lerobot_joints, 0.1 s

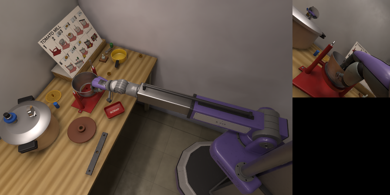R joints -38 89 253 -10 -22 9, 782 574 144, 42 26 -87, 71 51 49, 0, tips 18 41 121, 22 56 121, 4 52 123, -12 53 119, -26 56 107. Torso joints 600. Base. Camera 66 675 1069, 45 -31 -84, -54 -84 2
{"j1.pos": -38.1, "j2.pos": 88.8, "j3.pos": 252.6, "j4.pos": -9.8, "j5.pos": -22.4, "j6.pos": 8.7, "grip.pos": 0, "thumb_x.pos": 17.8, "thumb_y.pos": 40.9, "thumb_z.pos": 120.9, "index_x.pos": 21.5, "index_y.pos": 56.2, "index_z.pos": 121.4, "middle_x.pos": 4.0, "middle_y.pos": 51.9, "middle_z.pos": 123.0, "ring_x.pos": -12.0, "ring_y.pos": 52.8, "ring_z.pos": 118.6, "little_x.pos": -26.3, "little_y.pos": 55.7, "little_z.pos": 107.2, "t1.pos": 599.8, "forward.pos": 0.0, "left.pos": 0.0, "turn_left.pos": 0.0}

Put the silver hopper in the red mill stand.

{"j1.pos": -38.1, "j2.pos": 88.7, "j3.pos": 252.3, "j4.pos": -9.9, "j5.pos": -22.2, "j6.pos": 8.9, "grip.pos": 0, "thumb_x.pos": 16.7, "thumb_y.pos": 40.5, "thumb_z.pos": 121.0, "index_x.pos": 20.1, "index_y.pos": 56.7, "index_z.pos": 121.5, "middle_x.pos": 4.1, "middle_y.pos": 53.3, "middle_z.pos": 123.1, "ring_x.pos": -12.0, "ring_y.pos": 54.9, "ring_z.pos": 118.6, "little_x.pos": -26.3, "little_y.pos": 58.0, "little_z.pos": 107.3, "t1.pos": 599.7, "forward.pos": 0.1, "left.pos": 0.0, "turn_left.pos": 0.0}
